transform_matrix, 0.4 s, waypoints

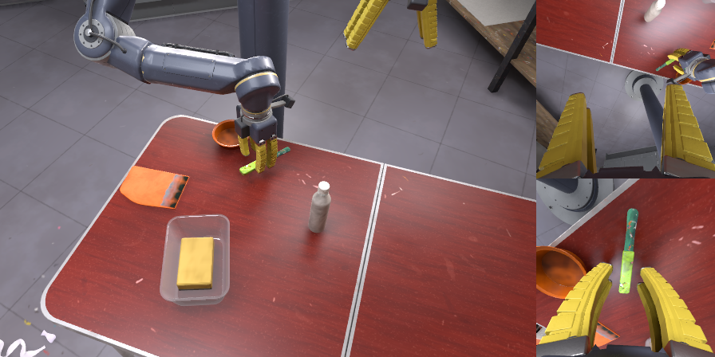R 468 -2 24, 0 0 -100, 82 57 0, 43. L 470 240 353, 0 0 -100, 7 -100 0, 110. Camera 1117 35 778, -61 -1 -79, -2 100 0
right matrix: -0.570 0.822 0.001 0.468 0.822 0.570 0.000 -0.002 0.000 0.001 -1.000 0.024; gripper: 0.043
left matrix: 0.998 0.065 -0.001 0.470 0.065 -0.998 -0.001 0.240 -0.001 0.001 -1.000 0.353; gripper: 0.110

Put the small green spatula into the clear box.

right matrix: -0.569 0.822 0.005 0.467 0.822 0.569 0.002 -0.003 -0.001 0.005 -1.000 0.003; gripper: 0.042
left matrix: 0.998 0.066 -0.001 0.470 0.066 -0.998 -0.001 0.240 -0.001 0.001 -1.000 0.353
